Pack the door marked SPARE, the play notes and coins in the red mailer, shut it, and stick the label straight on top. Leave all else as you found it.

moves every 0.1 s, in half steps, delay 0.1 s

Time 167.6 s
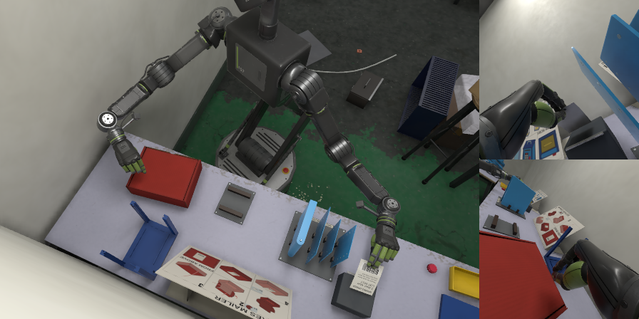C562 R414776382528588462552453429000t515537624i519548625m507544568r490542560l478540555e426750478 L615777298464545418518589542000t515460624i523448626m506448625r490459557l479459552e605783411

L507464491502504498500
L512438481505508494500i499504498r499499499
L513414473507510493500
L505400470509512493500e552426463
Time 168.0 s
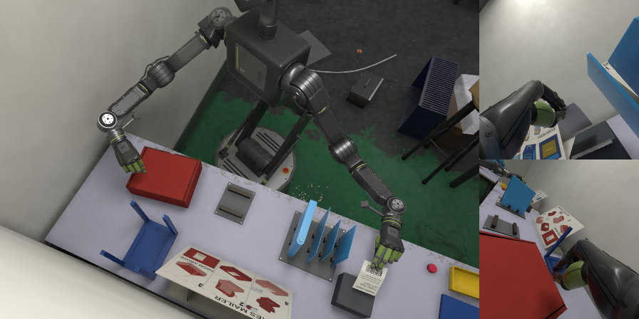C562 R414776382528588462552453429000t515537624i519548625m507544568r490542560l478540555e426750478 L616770295462547420521588543000t515460624i523448625m506448625r490458556l478458551e609779408

L490394473509512493500e547424466
Ri500502500 L468400481509510491500
L442412493507506491500
L423426503507504493500
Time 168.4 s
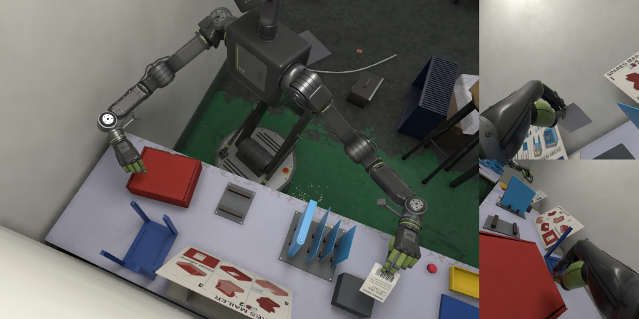C562 R414776382528588462552453429000t515537624i519548625m507544568r490542560l478540555e426750478 L614750289459555427530583546000t515460624i523448625m506448625r490458556l478458551e619763401

L410444514505502494500
L404460521504498496500
L399472525504496496500e526478523
L399478529502496496500
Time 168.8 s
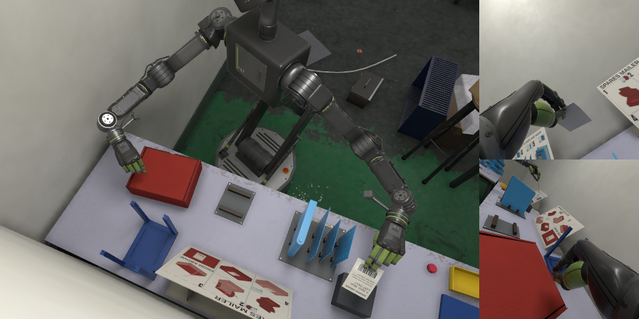C562 R414776382528588462552453429000t515537624i519548625m507544568r490542560l478540555e426750478 L595738291461560430535580550000t515460624i523448625m506448625r490458556l478458551e623759403

L397484532502498498500
L396490534502498498500
L396494534502496498500e491504487
L396496536502496498500e472528477
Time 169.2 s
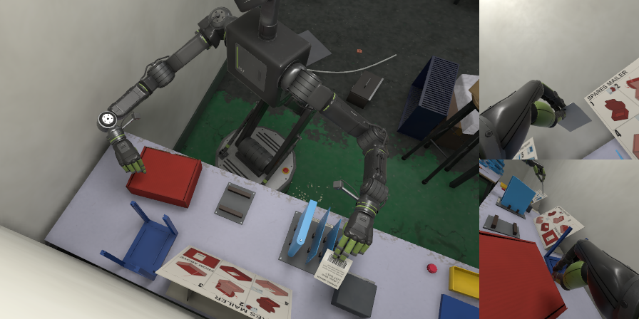C562 R414776382528588462552453429000t515537624i519548625m507544568r490542560l478540555e426750478 L573735297465563430536578552000t515460624i523448625m506448625r490458556l478458551e628753405

L398496539500496500500e464534473
L400500541500494500500
L402502543500494498500
L402502543500494498500
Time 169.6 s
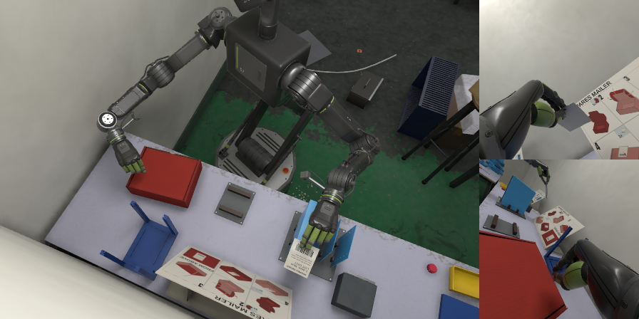C562 R414776382528588462552453429000t515537624i519548625m507544568r490542560l478540555e426750478 L550735305468563429534577554000t515460624i523448625m506448625r490458556l478458551e620760400

L401504545500494498500
L403506545
L405508547500496500500
L407510552500494500500
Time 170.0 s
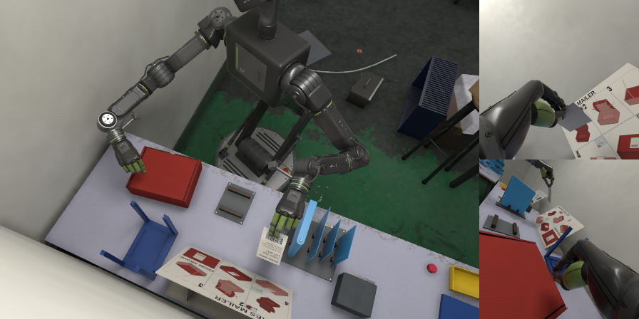C562 R414776382528588462552453429000t515537624i519548625m507544568r490542560l478540555e426750478 L528736315471563428532577555000t515460624i523448625m506448625r490458556l478458551e610762391

L407510554498496500500
L406512556498496500500
L406512560498496500500
L408512564498498502500
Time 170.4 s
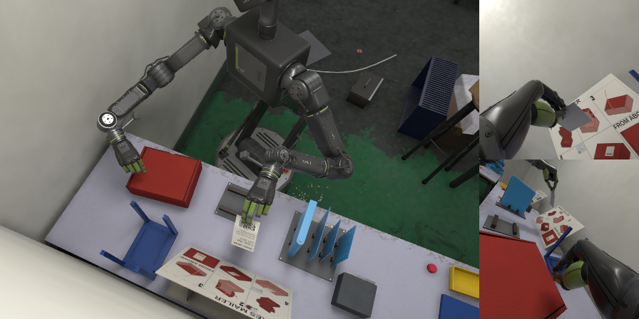C562 R414776382528588462552453429000t515537624i519548625m507544568r490542560l478540555e426750478 L508739326474562426529578556000t515460624i523448625m506448625r490458556l478458551e593767382

L411514566498498502500
L415516570496496502500e396538512
L419516573494498503500e406532521
L424516577493500505500e415532532
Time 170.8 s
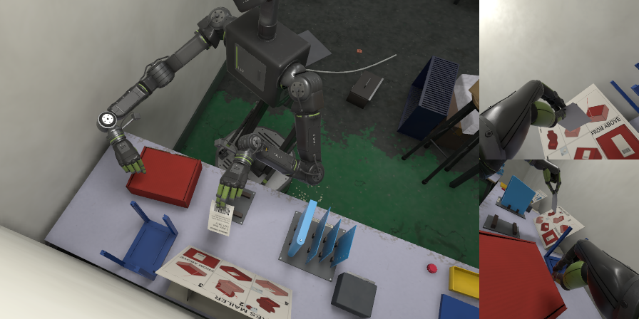C562 R414776382528588462552453429000t515537624i519548625m507544568r490542560l478540555e426750478 L489742340475560424526580555000t515460624i523448625m506448625r490458556l478458551e569777383

L430520582493500505500e422532539
L434524584493498507500e432530544
L438528585491498509500e441528549
L440530581489498509500e449524549
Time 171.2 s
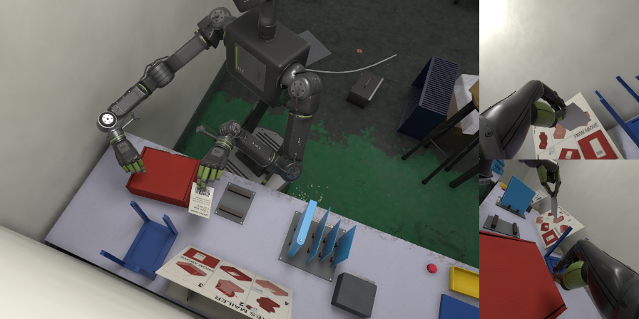C562 R414776382528588462552453429000t515537624i519548625m507544568r490542560l478540555e426750479 L473747357473555421521583551000t515460624i523448625m506448625r490458556l478458551e552784391

L438536581489498507500e449522551
Ri500502500 L433538574489498507500e447516551
L429542568489496509500e445510549
L426544563491496509500e439502549
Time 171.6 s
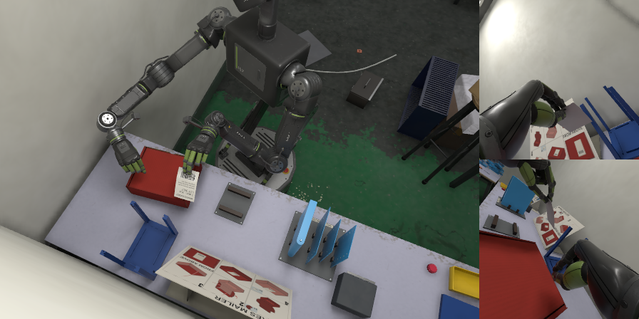C562 R414776382528588462552453429000t515537624i519548625m507544568r490542560l478540555e426750478 L459754374472547416515588544000t515460624i523448625m506448625r490458556l478458551e541789403

L422542557491494507500
L421542553491494505500e430482540
L423542549491494505500e424464519
L436534538493496505500e429458509
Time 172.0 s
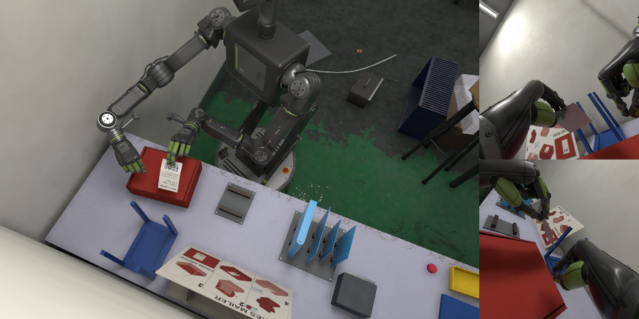C562 R414776382528588462552453429000t515537624i519548625m507544568r490542560l478540555e426750478 L442763388473539412508592538000t515460624i523448625m506448625r490458556l478458551e526788413

L455522526496496504500e445464509
L476512516e465476507
hold
L502498500500500500500
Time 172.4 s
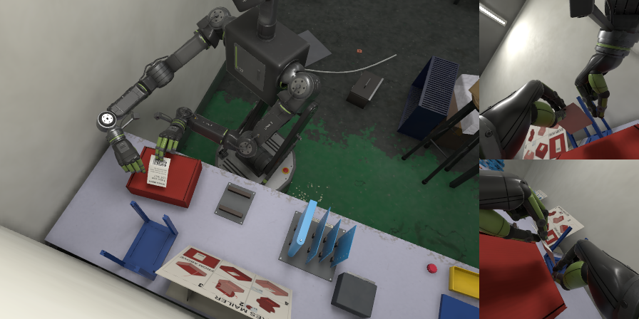C562 R414776382528588462552453429000t515537624i519548625m507544568r490542560l478540555e426750479 L430769394475534409504594534000t515460624i523448625m506448625r490458556l478458551e514780415

hold
L502498500
hold
L504508504500502498500
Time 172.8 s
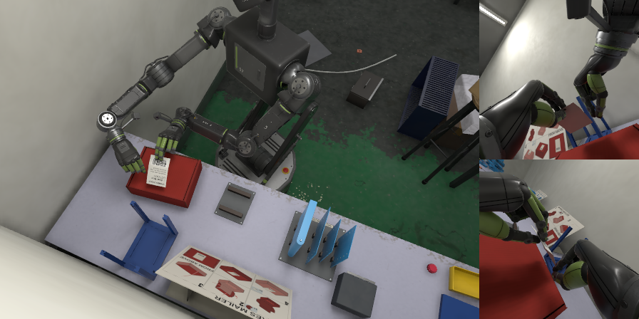C562 R414776382528588462552453429000t515537624i519548625m507544568r490542560l478540555e426750479 L430769394475534409504594534000t515460624i523448625m506448625r490458556l478458551e514780415

R504494500 L505524509500504498500e503498490
L505532513500506498500e501494484
L505532511498506496500e499492486
L505532509e499496494
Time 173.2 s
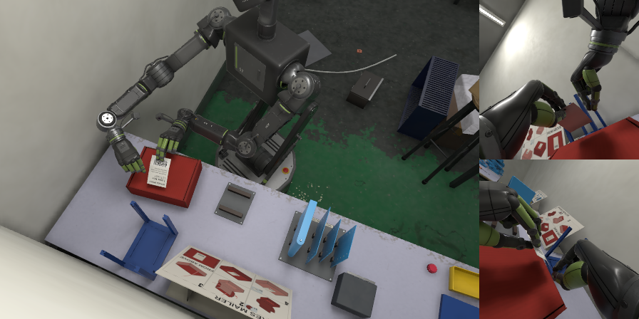C562 R414776382528588462552453429000t515537624i519548625m507544568r490542560l478540555e425750479 L430774396472534410506594534000t515460624i523448625m506448625r490458556l478458551e515780414

R502500502 L505528507
R512506499 L505526509
R529514493 L507524511
R543522490 L507522513
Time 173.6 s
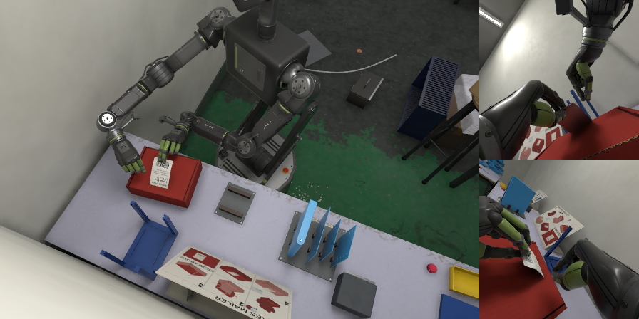C562 R414776382528588462552453429000t515537624i519548625m507544568r490542560l478540555e426751479 L431781398472534410508594533000t515460624i523448625m506448625r490458556l478458551e515780414

R547524488 L507520515
R545526488 L505514513
R543526488500502500500
R531524493 L504500500
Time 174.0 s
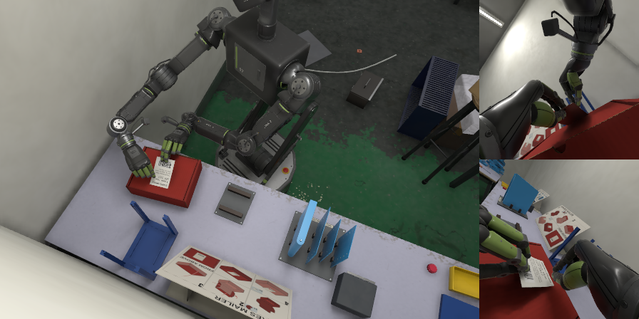C562 R423782380528588462552453429000t515537624i519548625m507544568r490542560l478540555e428757480 L432785401471534410508594533000t515460624i523448625m506448625r490458556l478458551e515782417

R516520498
R508516503
R506514505
R504514504
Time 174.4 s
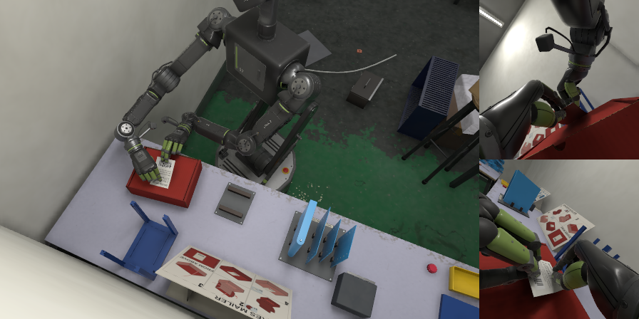C562 R427787379528588462552453428000t515537624i519548625m507544568r490542560l478540555e430761481 L432786401472534410508594533000t515460624i523448625m506448625r490458556l478458551e515782417

R504516504e498500498
R504514502t500505498i500500499m500500501l501500500 Lt500493497m500503499r500499500
R504512502i500499499
Rt501507497i501493496m500500499l501500499
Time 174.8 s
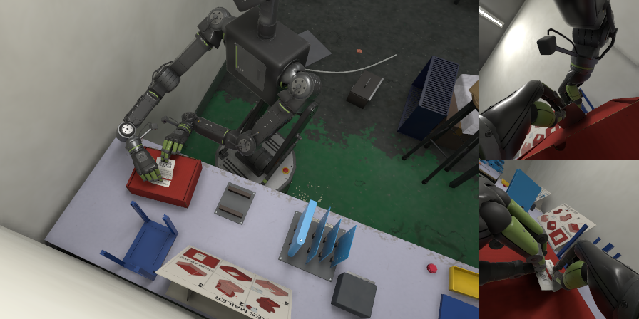C562 R427789379527588461551452429000t515540623i519550625m507544568r490542560l478540555e430761481 L432786401472534410508594533000t515460624i523448625m506448625r490457556l478458551e515782417

Rt501510496i502491495m500500497r500501498l500501498
Rt501509496r500501497
Ri500492495m500500497l500501498
Ri499493496r500501497l500501498
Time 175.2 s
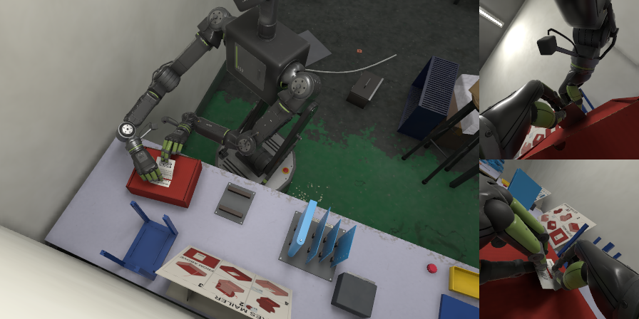C562 R427790380527588461551453428000t515543621i522549625m507544566r490542559l478541553e430761482 L432786401472534410508594533000t515460624i523448625m506448625r490457556l478458551e515782417

Rt500498501i497500500m500500497l500501498 L504498498
Rt499488503i496507502m500500510r500498509l501497508
Rr500497510
hold
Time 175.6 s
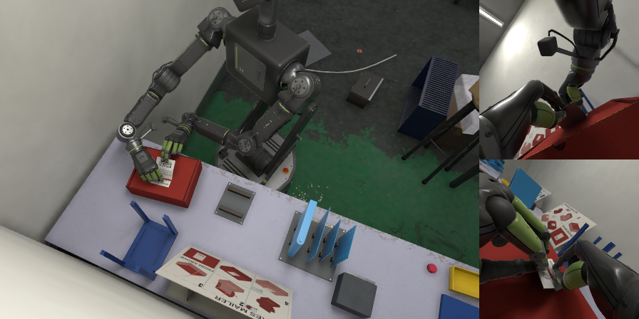C562 R427790379528588461551453429000t514543620i520553626m507543566r490542559l478541553e430761481 L432786401471534410508594533000t515460624i523448625m506448625r490457556l478458551e515782417

Rt500490503i499500500
Rt500491503i499498500
Rt500492503i499497500
R502506502t501491503i500498499r500500499l500500499
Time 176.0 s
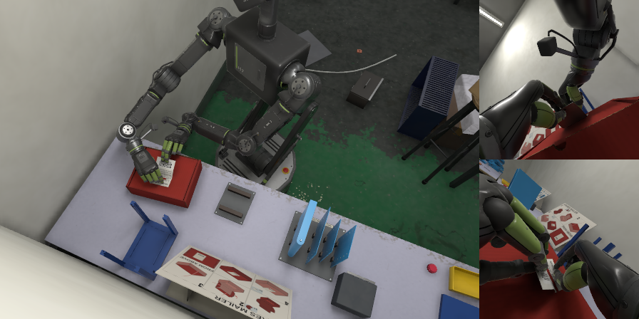C562 R427790379528588461551452429000t514541620i518556626m507544574r490540566l479539560e430761481 L432786401472534410508594533000t515460624i523448625m506448625r490457556l478458551e515782417

Rt501497501i501492496m500500498r500500498l500501498
Rt502503499i502487494m500500497r500500497l501500497 Lt500494498i500503499
Rt502504499i502488495m500500497r500500497l501500497 Lt500497499i500501499m500501499
R502502502m500500497r500500497l501500497 Lt500501500i500499500m500499500
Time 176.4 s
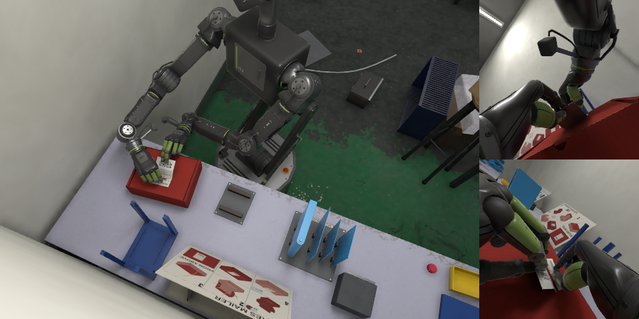C562 R427790379528588461551452429000t515542620i518551624m507544573r490540564l479539558e430761481 L432786401472534410508594533000t515460624i524448625m506448625r490457556l478458551e515782417

Rt501497501i500495498m500500497r500500497 Lt500503500i500497500m500497500
Rt500492502i498500500m500500497r500500497l500500498 Lt500505500i500496500m500495500
Ri498500500m500500497r500501498l500501498 Lt500514500i500486500m500486500r500501502l500501501
Rt500496502i499497499l500501499 L502494500t500518500i500486500m500486500r500502506l501502505
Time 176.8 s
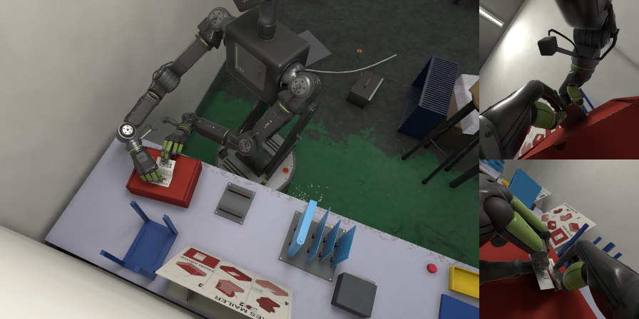C562 R427790379528588461551452429000t515542620i519551625m507544569r490540560l479539555e430761481 L432786401472534410508594533002t515463624i524446625m506445625r490457556l478458551e515782417

R502504502t501502500i502491496m500500498r500501499l500501499 L505492511t500516499r500501504l500501504
Rt501504499i502489495m500500498r500501498l500501499 L510492525t500511499r500503504l501502503
Rt501503499i501490496m500500497l500501498 L515492538t500506500r500502504l500501504
Rt500497501i499496499m500500497r500501497l500501498 L516492544t500496501
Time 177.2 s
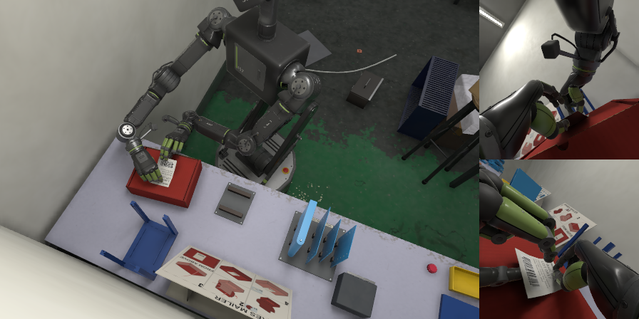C562 R427790379528588461551452429000t515542620i520550624m507544566r490541559l478541553e430761481 L433785403472534410508594533035t515481623i524432625m506431625r490459561l478460555e516782418

Rt500492503i499502501m500501498r500501498 L526490543500504500500t500493501l500499503
Rt500492502i499501500m500500501r500501501l500500501 L539486538500510500500t500493500r500499501l501500502
Rt500498501i500495498m500500503r500500502l501499502 L559484536500516500500t500496500r500499501e548526476
R504506502t501503499i502489495m500500502r500500501l501500501 L577478535500520500500e578540483
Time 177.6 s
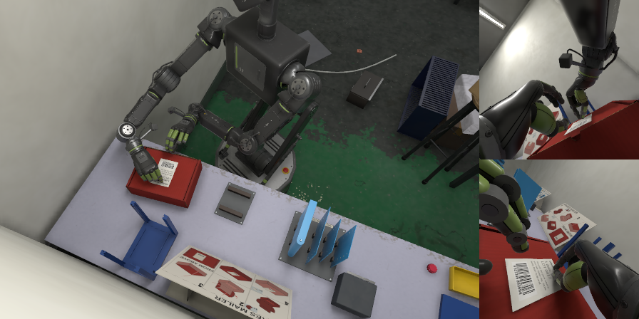C562 R427790379528588461551452429000t515541620i518553625m507545563r490542557l478542552e430761481 L438783412468534412510594533031t515477624i524432625m506431625r490460565l478461559e519785418

R505506509i502490496m500500499r499501499l500500499 L585476536500522500500r500500501e597550497
R511506515t501502499 L585476536498522502500e604548510
R514506525t501497501i499496499m500500497r500501498l500501498 L570480529498518502500e584532508
R515506536t501500500i499492497m500501498 L552484521498514502500
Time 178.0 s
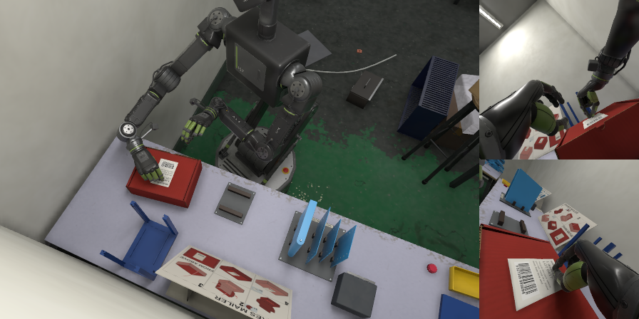C562 R428791381527588461551453429000t514543619i521550624m507544564r490543557l478541552e430763483 L455778420454535418515594532029t515475624i524432625m506431625r490460566l479461560e538794417

R514506542m500501499 L529490513
R514506542 L510496505498502500500
R514504542i500493496
R514504542 L500498500500500500500
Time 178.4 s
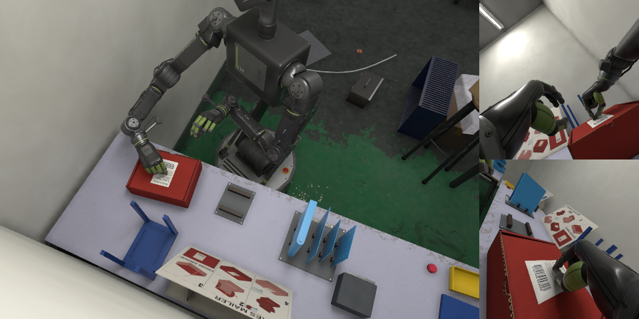C562 R431791388527588461551453429000t514543619i520550625m507545562r490543556l478542550e428767493 L462776423449534421516594530029t515475624i524432625m506431625r490460566l479461560e546796416

R514504542t501499500i500494497 L502498500
R514502542t500490503i498503502m500500499r499501499l500500499
R511502533i498504502m500499501r500500501l500499501
R504504522t500494502i499500500m500499504r500499503l501499503
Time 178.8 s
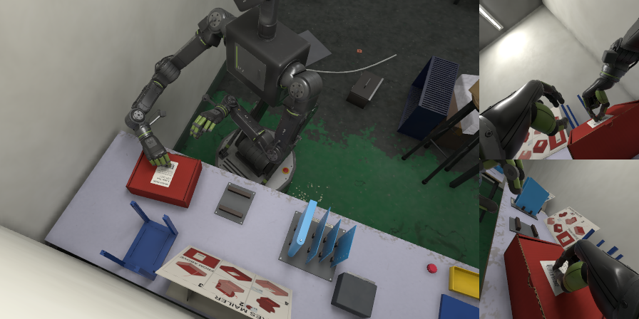C562 R433791397527588461551453428000t514541619i520551625m507545562r490543556l478542550e427771502 L462776423449534421517594530029t515475624i524432625m506431625r490460566l479461560e546796416

R497504506t501501500i501491496m500499503
R493504489502498500500t502503500i501489495m500500501r500499500l500500501
R491502471m500501498r500500498l500500499
R488502457t500501500i500493497r500501498l500501498
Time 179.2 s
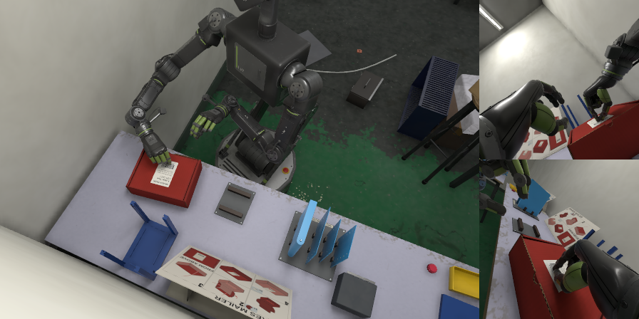C562 R433791398527588462552453429000t515542619i520550624m507544565r490542558l478541553e427771503 L462776423449534421517594530029t515475624i524432625m506431625r490460566l479461560e546796416

R488504453t499492503i498502501m500501497r500501498l500501498
R488504453t499491503i498503501m500500501r499500500l501500500
R488504453m500499503r500499502l501499502
R487506451t499497501i501494498m500499504r500499503l501499503
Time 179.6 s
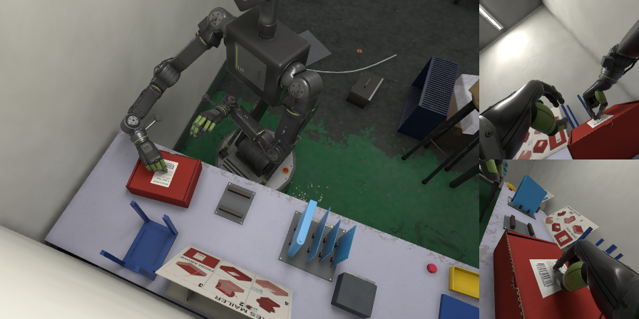C562 R430791389528588462552453429000t516541620i518552625m507545563r490543556l478542551e428767492 L462776423449534421516594530029t515475624i524432625m506431625r490460566l479461560e546796416

R488506455t499502499i502489495m500500501r500500501l500500501
R490506459m500500499r500501499l500500499
R494504473i500492496m500500498r500501498
R499504490m500500498l500500499
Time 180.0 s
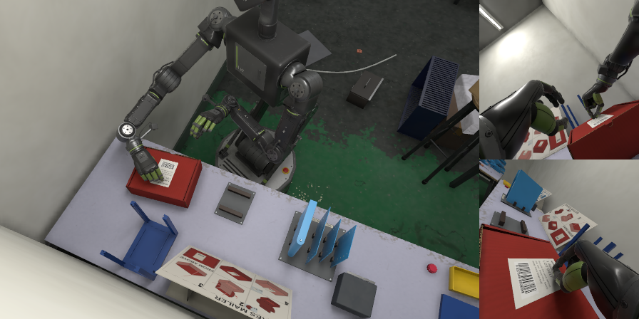C562 R427791379528588462552453429000t517542619i521550624m507545565r490543558l478541553e431761480 L462776423449534421516594530029t515475624i524432625m506431625r490460566l479461560e546796416

Rt498500500i500493497r500500499l500501499
Ri500493497
Rt498495502i499498500m500501498r500501498l500501498
Ri499497499m500501499r500501499l500500499
Rt498499500i500493497
Rl501500501
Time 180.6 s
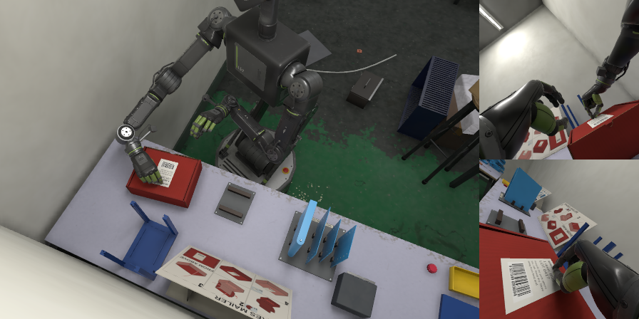C562 R427791378528588462552453429000t517542618i521550624m507545562r490544556l478542550e431760478 L462776423449534421516594530029t515475624i524432625m506431625r490460566l479461560e546796416

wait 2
Rt498500501i499493497
R500498502r499499500
R500482502t498495503i498499499m500499503r499499502l501499502
R502462504t499483505i497515502m500498507r500498505l500498503
R505448509498502500500t499479504i496526502m500498511r500498505l501498507e480494522
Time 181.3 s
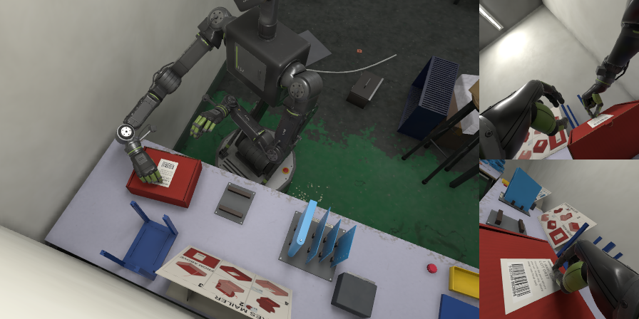C562 R427790378528588462552453429000t515540619i520550624m507545563r490543557l478542551e431760478 L462776423449534421517594530029t515475624i524432625m506431625r490460566l479461560e546796416

R508444519496506498500t500482503i497524502l501498506
R513438535494512495500i498512500r500500502l500499504
R517434550490514495500i498503499r500500502
R521432556489516493500t500499500r500500502l500500501
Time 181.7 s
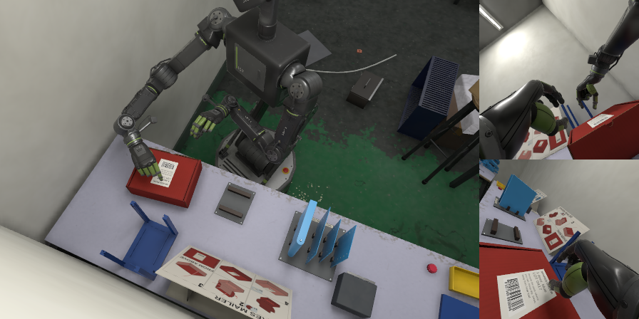C562 R428778382527587459548451427026t515518624i516575626m507543574r490541562l479539558e426761487 L462776423449534421517594530029t515475624i524432625m506431625r490460566l479461560e546796416

R521436552491514493500r500500502
R518450540492512495500t500501500r500500502
R512466527494508497500
R507484513
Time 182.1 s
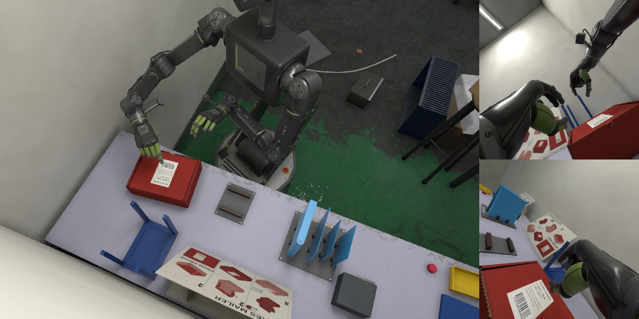C562 R431765393525583450537444426027t515517624i515576625m507543574r490541564l478539559e422764503 L462776423449534421517594530029t515475624i524432625m506431625r490460566l479461560e546796416

R504494502r500499501
hold
hold
hold
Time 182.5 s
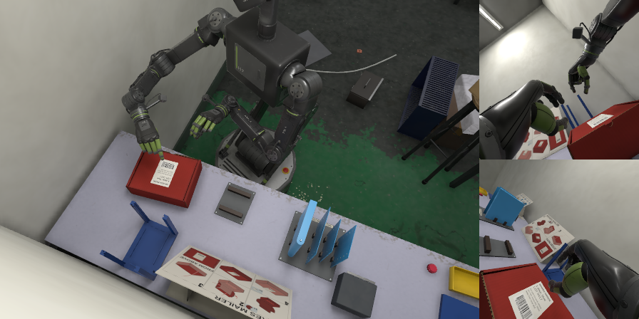C562 R432763394525582448536443426026t515518624i515576625m507543574r490540566l478539559e422764505 L462776423449534421517594530029t515475624i524432625m506431625r490460566l479461560e546796416

hold
R504498498
hold
R504498498
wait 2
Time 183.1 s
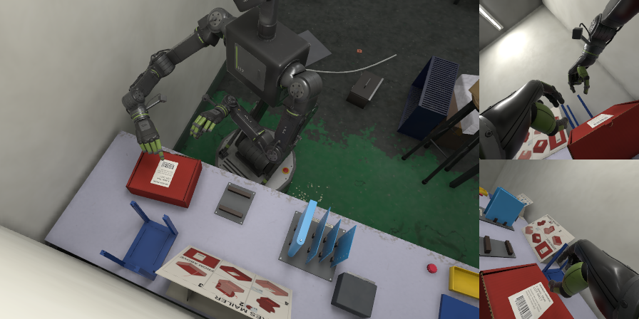C562 R432763394525582448536443426026t515518624i515576625m507543574r490540566l478539559e422764505 L462776423449534421517594530029t515475624i524432625m506431625r490460566l479461560e546796416

hold
hold
hold
hold
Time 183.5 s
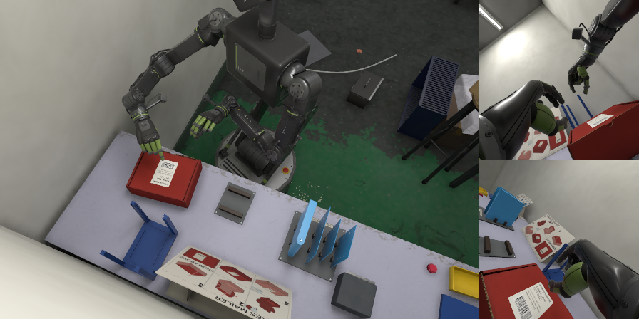C562 R432763394525582448536443426026t515518624i515576625m507543574r490540566l478539559e422764505 L462776423449534421517594530029t515475624i524432625m506431625r490460566l479461560e546796416

hold
hold
hold
hold
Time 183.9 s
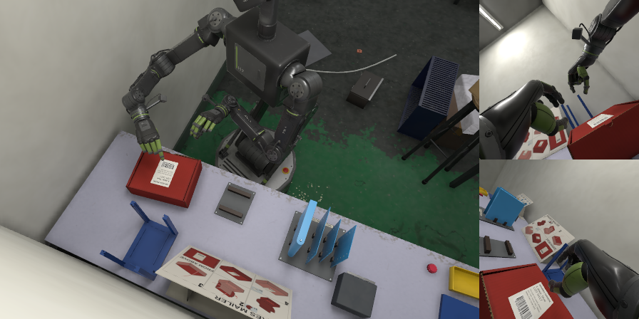C562 R432763394525582448536443426026t515518624i515576625m507543574r490540566l478539559e422764505 L462776423449534421517594530029t515475624i524432625m506431625r490460566l479461560e546796416

done
